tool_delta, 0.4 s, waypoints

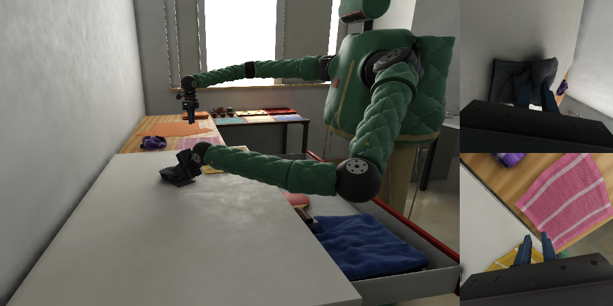R -220 320 1535, 0 100 0, 32 0 95, 20. L -221 430 1048, -60 57 56, -42 -82 39, 20. Base. Camera 1285, -1 32 95, 100 2 0

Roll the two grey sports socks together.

R500500500 L499519480519498501536 B500500500
